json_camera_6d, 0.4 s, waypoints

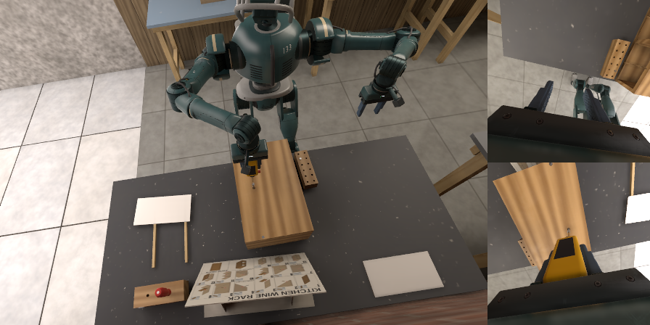R 26 12 869, 8 49 87, -99 14 1, 42. L 481 -197 969, 6 49 87, -99 16 -2, 58. Base. Camera 1105, -8 -48 -87
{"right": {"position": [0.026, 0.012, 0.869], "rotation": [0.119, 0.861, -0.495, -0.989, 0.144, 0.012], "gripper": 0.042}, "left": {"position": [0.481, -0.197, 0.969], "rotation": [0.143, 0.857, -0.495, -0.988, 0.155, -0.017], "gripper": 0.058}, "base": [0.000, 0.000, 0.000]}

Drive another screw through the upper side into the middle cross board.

{"right": {"position": [0.027, 0.019, 0.881], "rotation": [0.119, 0.861, -0.495, -0.989, 0.145, 0.013], "gripper": 0.032}, "left": {"position": [0.481, -0.197, 0.969], "rotation": [0.143, 0.857, -0.495, -0.988, 0.155, -0.017], "gripper": 0.058}, "base": [0.000, 0.000, 0.000]}
